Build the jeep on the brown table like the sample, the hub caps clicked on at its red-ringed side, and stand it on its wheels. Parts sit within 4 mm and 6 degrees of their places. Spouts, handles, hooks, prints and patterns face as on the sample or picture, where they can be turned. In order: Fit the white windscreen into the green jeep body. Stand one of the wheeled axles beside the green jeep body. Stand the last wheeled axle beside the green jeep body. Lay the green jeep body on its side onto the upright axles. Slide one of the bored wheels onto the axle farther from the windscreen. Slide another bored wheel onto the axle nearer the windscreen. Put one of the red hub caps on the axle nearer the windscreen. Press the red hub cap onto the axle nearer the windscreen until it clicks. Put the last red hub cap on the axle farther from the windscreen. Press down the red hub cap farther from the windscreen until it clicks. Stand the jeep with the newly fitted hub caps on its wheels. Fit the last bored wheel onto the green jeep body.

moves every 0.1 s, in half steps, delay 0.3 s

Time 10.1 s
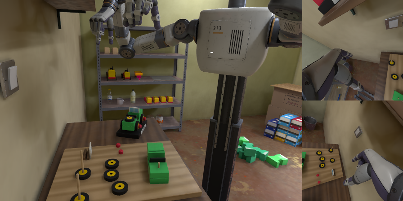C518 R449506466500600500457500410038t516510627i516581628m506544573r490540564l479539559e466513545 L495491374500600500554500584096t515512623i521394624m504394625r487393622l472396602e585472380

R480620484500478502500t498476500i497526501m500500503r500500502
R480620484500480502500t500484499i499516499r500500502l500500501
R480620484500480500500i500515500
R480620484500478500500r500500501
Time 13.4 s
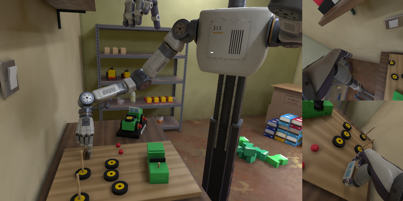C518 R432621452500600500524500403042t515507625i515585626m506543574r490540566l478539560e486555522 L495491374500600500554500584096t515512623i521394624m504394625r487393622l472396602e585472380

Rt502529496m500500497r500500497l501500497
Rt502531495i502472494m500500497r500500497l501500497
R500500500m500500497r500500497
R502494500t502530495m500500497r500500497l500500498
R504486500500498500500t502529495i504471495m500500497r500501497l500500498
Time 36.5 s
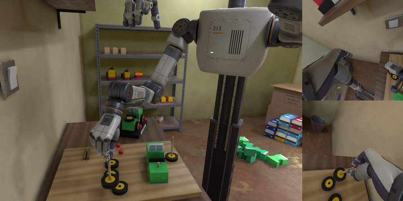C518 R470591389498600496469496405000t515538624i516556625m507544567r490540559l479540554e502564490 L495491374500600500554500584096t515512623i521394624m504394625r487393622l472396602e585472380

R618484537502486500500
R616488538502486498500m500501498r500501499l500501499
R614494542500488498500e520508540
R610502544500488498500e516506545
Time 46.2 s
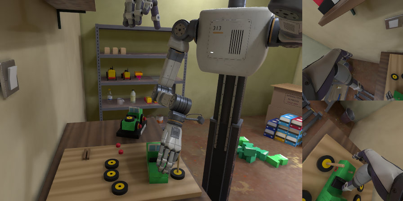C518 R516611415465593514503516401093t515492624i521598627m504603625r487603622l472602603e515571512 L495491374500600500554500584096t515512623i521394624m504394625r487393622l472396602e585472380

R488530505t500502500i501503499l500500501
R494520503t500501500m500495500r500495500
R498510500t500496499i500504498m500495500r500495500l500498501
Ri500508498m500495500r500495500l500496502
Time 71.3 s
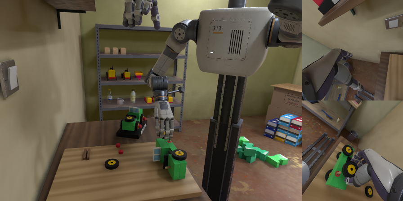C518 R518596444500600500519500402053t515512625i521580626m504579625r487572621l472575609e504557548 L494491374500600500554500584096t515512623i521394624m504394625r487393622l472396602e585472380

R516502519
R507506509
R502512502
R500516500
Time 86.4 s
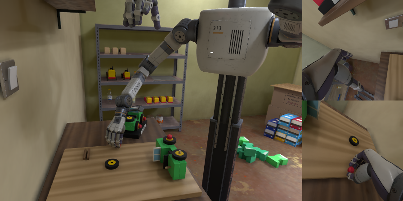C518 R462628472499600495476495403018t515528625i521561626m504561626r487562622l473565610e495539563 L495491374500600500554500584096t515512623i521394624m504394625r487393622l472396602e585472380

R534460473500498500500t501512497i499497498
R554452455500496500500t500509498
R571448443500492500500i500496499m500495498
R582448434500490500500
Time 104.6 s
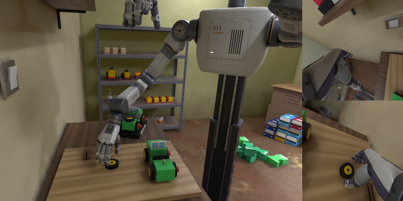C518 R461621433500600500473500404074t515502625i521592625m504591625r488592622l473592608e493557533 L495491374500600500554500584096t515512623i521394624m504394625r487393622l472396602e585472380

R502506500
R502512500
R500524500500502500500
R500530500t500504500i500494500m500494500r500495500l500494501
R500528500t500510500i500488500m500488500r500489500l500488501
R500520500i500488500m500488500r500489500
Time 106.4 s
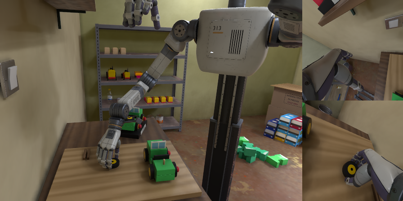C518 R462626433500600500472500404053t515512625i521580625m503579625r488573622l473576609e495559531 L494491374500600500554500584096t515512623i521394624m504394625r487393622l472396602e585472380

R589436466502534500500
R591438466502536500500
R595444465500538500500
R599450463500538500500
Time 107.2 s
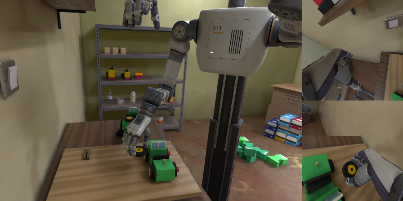C518 R495603421500600500434500425053t515511625i521580626m503579625r488573622l472574609e526573518 L494491374500600500554500584096t515512623i521394624m504394625r487393622l472396602e585472380

R553512483502528500500e509502463
R531514489500520500500e506500477
R514510495e503500490
Re500500496
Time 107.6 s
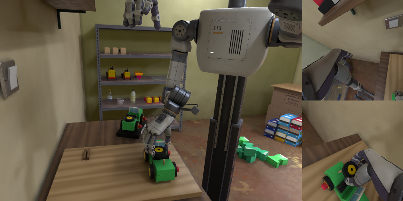C518 R512601415500600500418500443053t515511625i521580626m503579625r488573622l472574609e528574509 L495491374500600500554500584096t515512623i521394624m504394625r487393622l472396602e585472380

hold
hold
hold
R498502498e492498497
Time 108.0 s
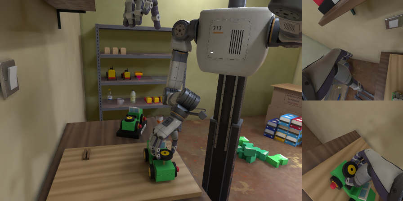C518 R515602414500600500415500448053t515511625i521580626m503579625r488573622l472574609e528574508 L495491374500600500554500584096t515512623i521394624m504394625r487393622l472396602e585472380

R498506496500500502500e482496496
R496510496e478496496
R498512498e478496498
R500514500e478496500
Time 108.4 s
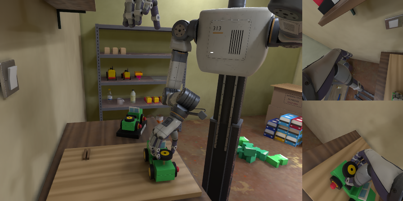C518 R515602414500600500415500448053t515511625i521580626m503579625r488573622l472574609e528574508 L495491374500600500554500584096t515512623i521394624m504394625r487393622l472396602e585472380

R500518500e480496502
R500524500e480496502
R500526500e482496502
R498524500e488498503
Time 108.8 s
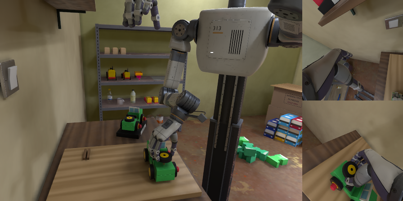C518 R515605413499600500415499448053t515511625i521580626m503579625r488573622l472574609e522573508 L494491374500600500554500584096t515512623i521394624m504394625r487393622l472396602e585472380

R500520500e496500502
hold
hold
hold
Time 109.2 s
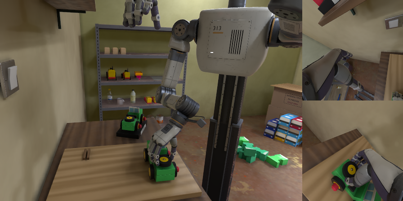C518 R514610413499600500415499448053t515511625i521580626m503579625r488573622l472574609e520573508 L495491374500600500554500584096t515512623i521394624m504394625r487393622l472396602e585472380

R500502500t500513499i500492499m501495499
Rt500504500i500497500m500498500
Rt500499500i500501500m500501500r500501500l500501500
R500498500
R500490500t500498500i500503500m500503500r500504500l500504500
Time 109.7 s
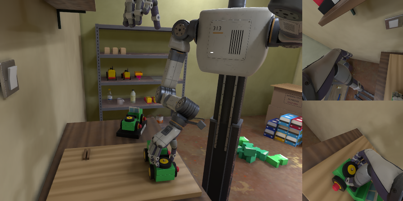C518 R515611413499600500415499448053t515511625i521580626m504579625r488573622l472574609e520573508 L495491374500600500554500584096t515512623i521394624m504394625r487393622l472396602e585472380

R500478500t500496500i500505500m500506500r500507500l500507500
R500458500t500483499i500518499m500518499r500519501l500520497
R502446502498500502500t500485500i500516500m500517500r500523500l500519496
R506446503495500509500t500490500
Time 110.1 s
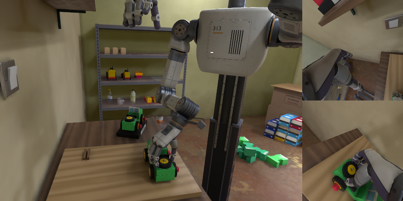C518 R515610413499600500415499448057t515509625i521582626m503581626r488574622l472576609e520573508 L495491374500600500554500584096t515512623i521394624m504394625r487393622l472396602e585472380

R511454507493500513500t500499500
R517456510490500519500
R519456512486500525500m501500500e501500512
R523454514483500530500e499500514
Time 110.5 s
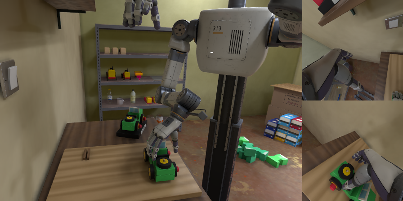C518 R515601414497600498415496448091t515493624i521599625m503599626r488597622l472596606e520573507 L495491374500600500554500584096t515512623i521394624m504394625r487393622l472396602e585472380

R521454514483500530500e501500512
R521458512484500526500e503500510
R517466509486500521500
R511476507489500515500
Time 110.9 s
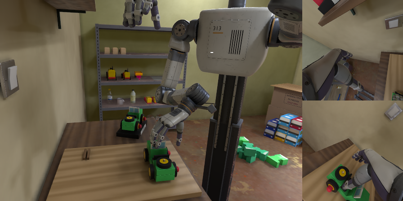C518 R518592416481598489417478449090t515494625i521599626m504599626r488599622l472597605e520573509 L495491374500600500554500584096t515512623i521394624m504394625r487393622l472396602e585472380

R507486505495500511500
R504494502
R502498500
hold
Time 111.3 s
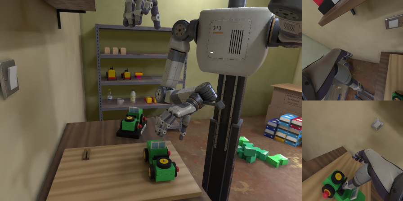C518 R521584417466592480421461452090t515494625i521599626m504599626r488600622l472597605e521573511 L495491374500600500554500584096t515512623i521394624m504394625r487393622l472396602e585472380

hold
hold
hold
hold
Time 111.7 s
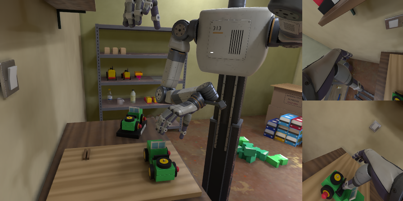C518 R521584417464591479422459453090t515494625i521599626m504599626r488600622l472597605e521573511 L495491374500600500554500584096t515512623i521394624m504394625r487393622l472396602e585472380

hold
hold
hold
hold
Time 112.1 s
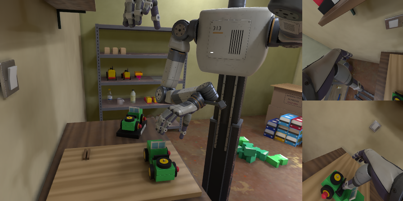C518 R521584418464591479422459452090t515494625i521599626m504599626r488600622l472597605e521573511 L495491374500600500554500584096t515512623i521394624m504394625r487393622l472396602e585472380

hold
hold
hold
hold
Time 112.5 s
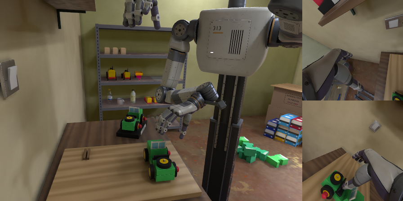C518 R521584418464591479422459452090t515494625i521599626m504599626r488600622l472597605e521573511 L495491374500600500554500584096t515512623i521394624m504394625r487393622l472396602e585472380

done
